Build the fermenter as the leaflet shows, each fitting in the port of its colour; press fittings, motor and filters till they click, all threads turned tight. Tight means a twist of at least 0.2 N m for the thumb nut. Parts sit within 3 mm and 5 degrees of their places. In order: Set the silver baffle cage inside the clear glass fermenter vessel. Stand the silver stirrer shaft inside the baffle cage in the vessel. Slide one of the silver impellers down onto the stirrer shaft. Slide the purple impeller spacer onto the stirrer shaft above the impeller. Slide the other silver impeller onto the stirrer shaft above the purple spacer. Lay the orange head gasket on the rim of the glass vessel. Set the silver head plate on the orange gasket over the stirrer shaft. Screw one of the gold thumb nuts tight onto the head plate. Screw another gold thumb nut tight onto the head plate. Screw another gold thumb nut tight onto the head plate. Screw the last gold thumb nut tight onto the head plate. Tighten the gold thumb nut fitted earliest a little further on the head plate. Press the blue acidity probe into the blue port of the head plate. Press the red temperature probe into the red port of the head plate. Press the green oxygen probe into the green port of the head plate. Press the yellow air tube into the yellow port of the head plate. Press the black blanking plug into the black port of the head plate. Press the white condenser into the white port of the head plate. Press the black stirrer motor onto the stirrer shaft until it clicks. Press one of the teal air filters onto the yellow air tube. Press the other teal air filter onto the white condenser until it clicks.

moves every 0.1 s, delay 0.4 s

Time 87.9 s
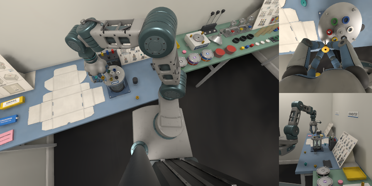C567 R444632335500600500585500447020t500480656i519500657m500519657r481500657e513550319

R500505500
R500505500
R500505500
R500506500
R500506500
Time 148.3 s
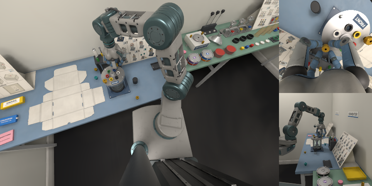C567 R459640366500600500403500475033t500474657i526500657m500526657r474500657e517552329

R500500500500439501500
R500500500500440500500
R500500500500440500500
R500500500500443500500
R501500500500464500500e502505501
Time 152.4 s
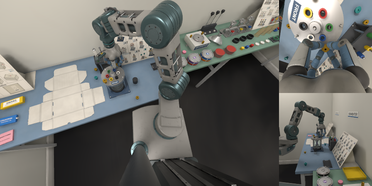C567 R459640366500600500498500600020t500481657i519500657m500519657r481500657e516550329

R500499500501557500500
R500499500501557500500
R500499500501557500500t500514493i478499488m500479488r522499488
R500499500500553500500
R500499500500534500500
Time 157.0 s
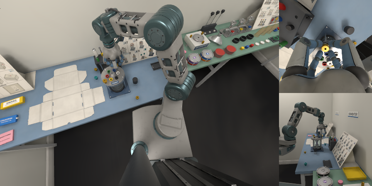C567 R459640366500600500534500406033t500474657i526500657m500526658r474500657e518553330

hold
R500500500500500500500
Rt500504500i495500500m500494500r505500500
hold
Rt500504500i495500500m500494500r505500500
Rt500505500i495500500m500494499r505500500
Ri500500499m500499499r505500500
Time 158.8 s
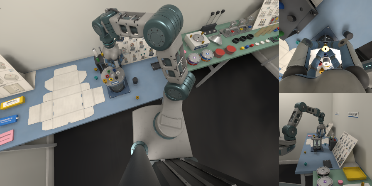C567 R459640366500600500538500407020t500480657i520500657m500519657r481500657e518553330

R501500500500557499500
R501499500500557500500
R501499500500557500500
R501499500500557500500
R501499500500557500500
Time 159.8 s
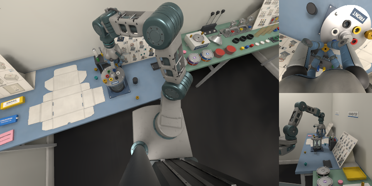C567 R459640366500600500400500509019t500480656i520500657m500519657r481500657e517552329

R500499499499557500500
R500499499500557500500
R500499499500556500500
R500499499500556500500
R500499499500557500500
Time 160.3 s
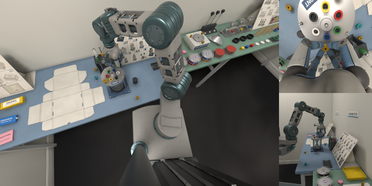C567 R459640366500600501458499591019t500480656i520500657m500519657r481500657e517551329

R500499500500557500500
R500499500500557500500
R500499500500557500500e501500500
R500499500500557500500
R500499500501557500500
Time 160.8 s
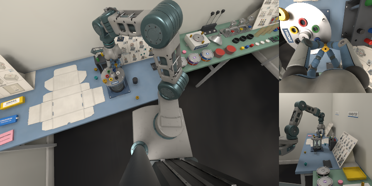C567 R459640366500600500556500583019t500480656i520500657m500519657r481500657e515550328

R500499500501545500500
R500499500500522501500
R500499500500506501500
Rt500510496i482500491m500481490r518500490
Rt500508497i485500493m500484492r515500492
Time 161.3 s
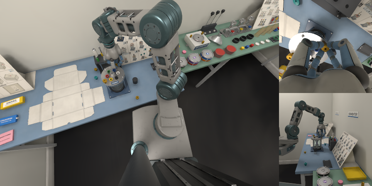C567 R459640366500600500600500494019t500480656i520500657m500518657r481500657e514549328

R500499501500498500500t500504498i492500496m500492496r508500496
R500499501500495500500t500500499i499500500m500499500r501500500
R500499500500486500500t500498500i502500500m500502500r498500500
R500499500500473500500t500496500i504500500m500504500r496500500
R500500500500461500500
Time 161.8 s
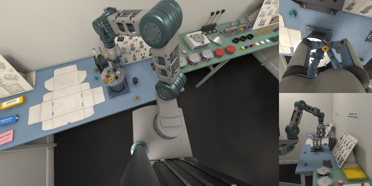C567 R459640366500600500597500474020t500480657i520500657m500519657r481500657e515549327

R500500500500451500500t500499500
R500500500500445500500i502500500m500503500r498500500
R500500500499443499500t500500501r498500500
R500500500499443499500t500499501r498500500
R500500500500443500500i501500500
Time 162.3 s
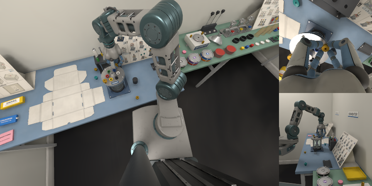C567 R459640366500600500599500510028t500476657i523500657m500522658r477500657e515549328

R501500500500443501500t500499500
R501500500500443500500
R500500500500443500500t500499500
R500500500500443500500e503505503
R500500500499443500500
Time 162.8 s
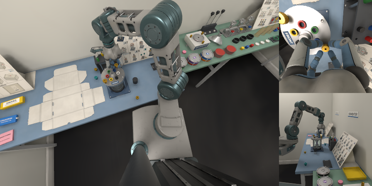C567 R459640366500600500543500590031t500475657i525500657m500525658r475500657e515550328

R500500500500443500500
R499500500500443500500
R500500500500443500500
R501500500500443500500
R501500500500443500500
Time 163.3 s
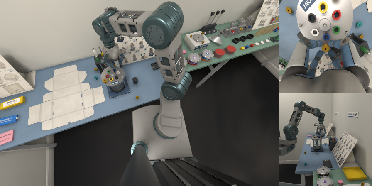C567 R459640366500600500444500583032t500474658i526500657m500525658r474500657e516552329

R500500500500443499500
R500500500500443499500
R499500500500443500500
R500499500500443500500
R500499500500443500500
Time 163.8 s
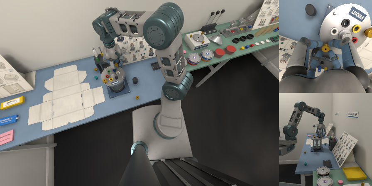C567 R459640366500600500400500493032t500474658i526500657m500525658r474500657e517552329

R500500500500443500500
R500500500500456500500
R500500500500478500500
hold
hold
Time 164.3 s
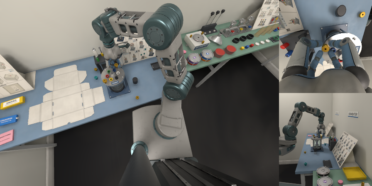C567 R459639366500600500455500410032t500474658i526500657m500525658r474500657e517553330

hold
R500500500500500500500
Rt500505500i495500500m500494500r505500500
hold
Rt500505500i495500500m500494500r505500500
Rt500505500i495500500m500499500r505500500
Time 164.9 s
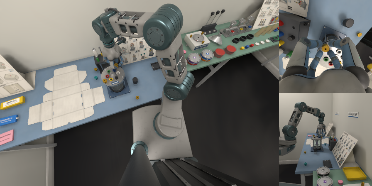C567 R459640366500600500494500400032t500474658i526500657m500525658r474500657e517553330

Rt500503500i495500500r505500500
Rt500507497i489500495m500486494r511500495
Rt500521487i469500479m500465478r531500479
Rt500532477i454500461m500451460r546500461
R500499500500502500500t500534474i452500456m500450454r548500456
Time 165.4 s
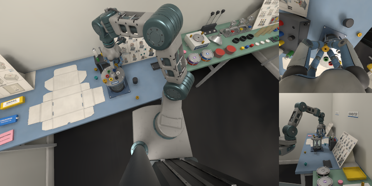C567 R459640366500600500494500400023t500480658i521500658m500521658r479500658e517553330

R500499500500514500500t500533475m500450454
R500499499500528500500t500533476
R501499499501541500500e503501499
R501499499501549500500
R500499499500553500500
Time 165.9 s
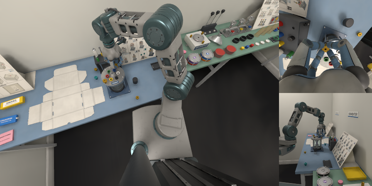C567 R459640366501600500491500400018t500482656i518500657m500519657r482500657e517553330

R500499500500553500500
R500499499500553500500
R500499499501554500500
R500499499500554500500
R500499500500554500500
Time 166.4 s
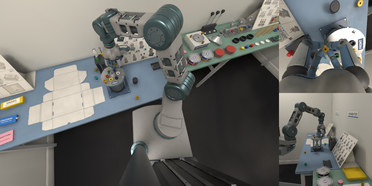C567 R459640366500600500421500438018t500482656i518500657m500519657r482500657e517553330

R500499500500554499500
R500499500500554499500
R500499500500554500500
R500499500500554500500
R500499500500554500500
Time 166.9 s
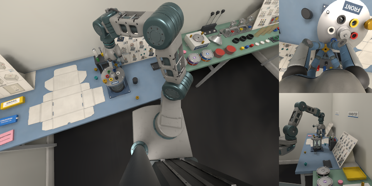C567 R459640366499600500405499531018t500482656i518500657m500519657r482500657e517552329

R500499500500554500500e501501500
R500499500500553500500
R500499500500552500500
R500499500500547500500t500532477i453501457r547501456
R501498500500541500500
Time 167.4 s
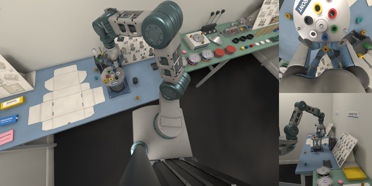C567 R459640366500600500473500596018t500482656i518500657m500519657r482500657e516551329

R501498500499537500500
R501499500500536500500
R501498500500537500500
R501498500500536500500
R501500500500495500500
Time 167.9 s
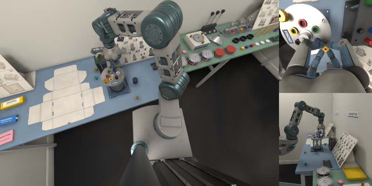C567 R459640366500600500554500584018t500482656i518500657m500519657r482500657e516550328

Rt500527482i452501456m500447453r547501457
hold
Rt500520488i451501454m500445449r545501458
Rt500525481i458500462m500448453r541500463
R501506501499501500500m500455460
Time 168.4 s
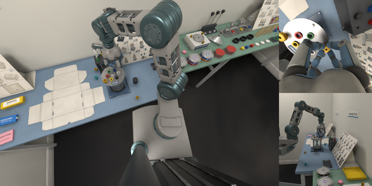C567 R459640366500600500575500566015t500488652i519500657m500522659r483500656e515550328

R501506501499507500500
R501506501498513500500
R501506501498511500500
hold
hold
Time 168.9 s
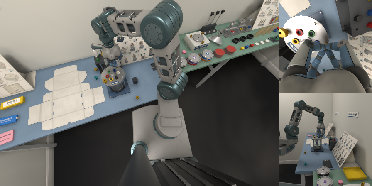C567 R458638366500600501576499565008t500489653i514500654m500515655r487500654e515549328

R500500500500500500500
hold
hold
hold
Rm500455459
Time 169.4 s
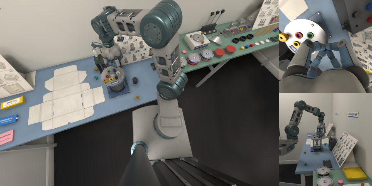C567 R458638366500600500582500558008t500488653i514500654m500515655r487500654e515550328

R500502500500502500500t500521485i464500470m500461468r536500470
R501505500499503500500t500506496i483500489m500481488r516500489
R501506500499503500500t500490503i506500501m500504500r493500501
Rt500486505i513500504m500511503r487500504
Rt500483505i515500504m500514503r485500504
Rt500489503i516500505m500515505r485500505
Rt500498500i507500502m500516505r494500501
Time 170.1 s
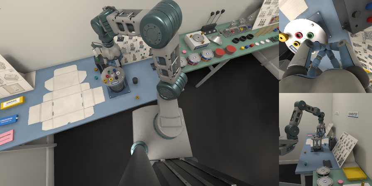C567 R458638366500600500582500558008t500488653i514500654m500515655r487500654e515550328

Ri500500501m500508503r500500501
Ri497500500m500499500r503500500
Rt500501500m500496499
R500492500t500501500r501500499
R500482500m500497499
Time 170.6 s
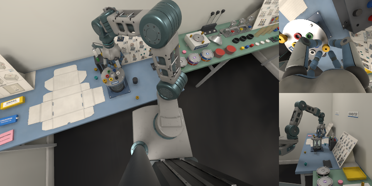C567 R459640366501600500583500556038t500472658i529500658m500528658r471500658e514550328

R500475500
R500473500m500499500
R500480500
hold
hold
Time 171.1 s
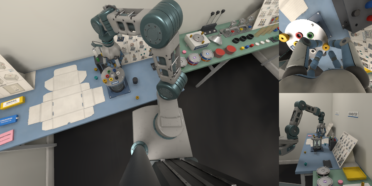C567 R459636366500600500583500556034t500474657i526500658m500527658r474500657e515549328

hold
hold
hold
hold
R500501501
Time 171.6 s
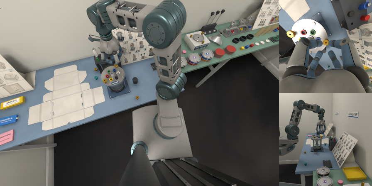C567 R459629366501600499583500556033t500474657i526500658m500526657r474500657e517548326

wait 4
B494500503
B480500509
B467500516
B463499519
B471499516
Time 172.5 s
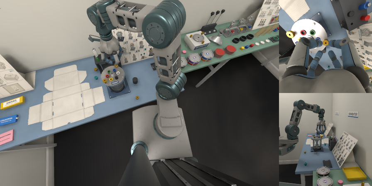C567 R459629366501600499583500556033t500474657i526500658m500526657r474500657e517548326

hold
hold
hold
hold
hold
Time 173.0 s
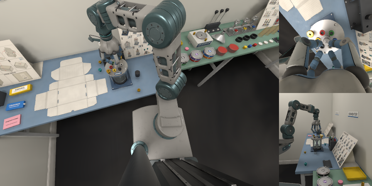C567 R459629366501600500583500556033t500474657i526500658m500526657r474500657e517548327

hold
hold
hold
R514501491500493500500t500498500i501500499m500501500r499500500
R529503481500485500500
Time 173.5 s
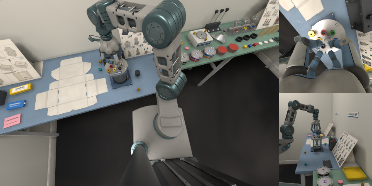C567 R459629366501600500583500556033t500474657i526500658m500526657r474500657e517548327

R543504472500478500500t500499500i501500500
R550505468500474500500m500501500
R552509466499472500500
R552515466499471500500
R546527469499471500500
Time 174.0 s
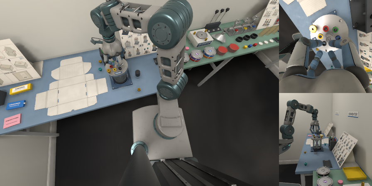C567 R465630362501600500577500564035t500473657i527500657m500527657r473500657e523546323

R538540475499471499500
R525551484499471499500
R514555491499472500500
R506552496499474500500e478507518
R503545498500477500500e477512518
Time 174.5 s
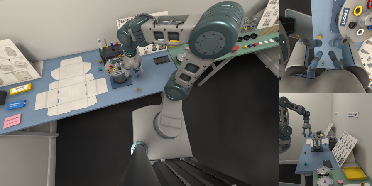C567 R490637346500600501536500593036t500473657i527500658m500527658r473500657e547543312

R502537499500483501500
R499527500500489501500
R499515501500494500500
hold
R500500500
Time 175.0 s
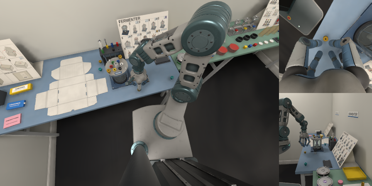C567 R498664341501600500488500599036t500473657i527500658m500528658r473500657e540546317

hold
R500502500
R500512499
R499524499
R499527499
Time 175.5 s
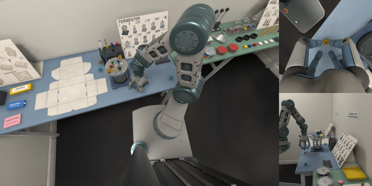C567 R498671341501600500477500597036t500473657i527500658m500528658r473500657e535548320

R500523500
R501513500
hold
hold
hold
